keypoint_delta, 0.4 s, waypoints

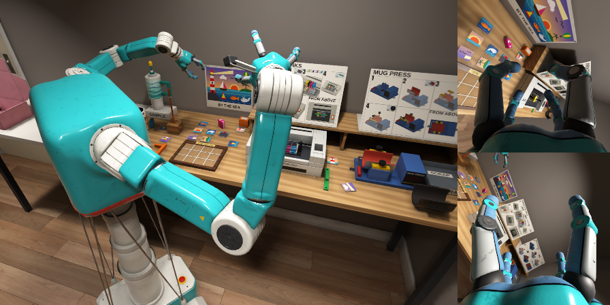R 86 209 639, 3 10 99, 91 -41 1, 126, tips 0 -73 123, 72 0 123, 0 72 123, -72 0 123. L -162 455 1327, 55 71 44, 10 -58 81, 58, tips 0 35 123, 36 0 124, 0 -36 123, -36 0 123. Base. Camera 1665, -1 58 81, 100 1 0

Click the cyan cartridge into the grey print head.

R499500500500500499500500499 L500500500500497504500502496t500500500i501500500m500500500r500500500 B508492615
